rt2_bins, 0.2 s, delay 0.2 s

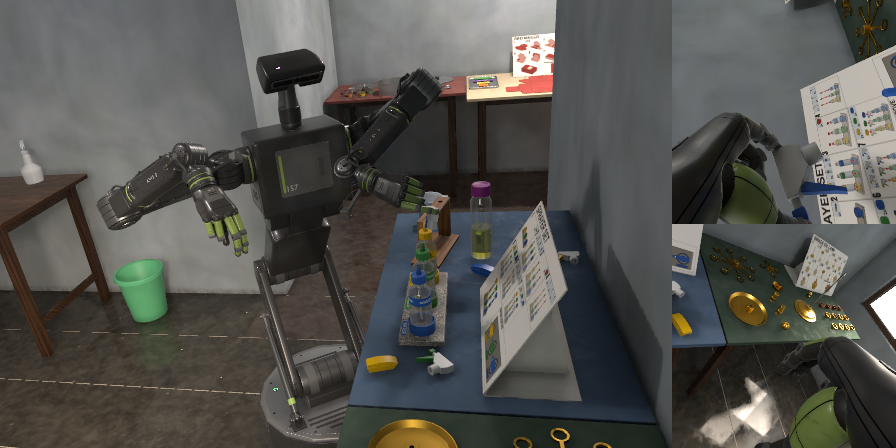R 451 -291 1115, 10 2 -99, 97 21 11, 72, tips 15 3 125, 24 90 126, 6 91 125, -10 41 66, -22 39 59. L 524 164 1110, 35 82 -45, -93 26 -25, 49, tips 15 -3 125, 14 -89 126, 6 -45 62, -10 -42 56, -22 -42 51. Base. Camera 1596 -425 1642, -87 29 -41, 36 93 -11

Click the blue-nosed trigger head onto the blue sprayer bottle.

0 128 128 128 128 128 128 63 128 128 128 128 128 128 128 128 128 128 128 128 128 128 128 136 113 114 148 137 112 165 128 128 128 128 128 128 128 128 128 128 128 128 128 128 128 128 128 128
